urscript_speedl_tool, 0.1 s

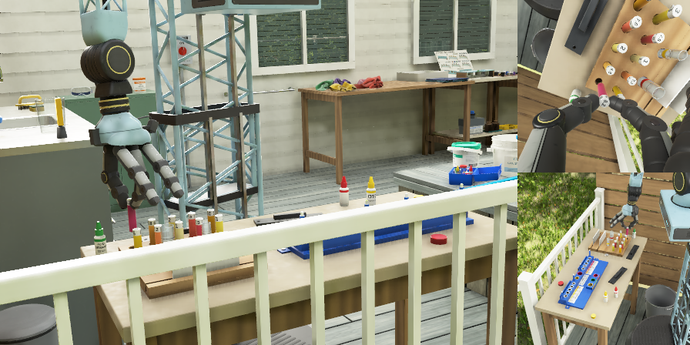R -281 303 1205, 8 99 -7, 75 -10 -66, 11, tips 0 -18 176, 30 121 160, 0 16 178, -30 121 160. Camera 432, -1 21 98, 100 5 0

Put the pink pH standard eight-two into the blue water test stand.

speedl(in_tool([0.095, 0.130, -0.099, 0.00, 0.00, 0.00]), a=5)
rq_move(255)
set_thumb([0.000, 0.021, -0.006])
set_index([0.000, -0.046, 0.030])
set_middle([0.000, -0.015, -0.007])
set_ring([0.000, -0.046, 0.030])
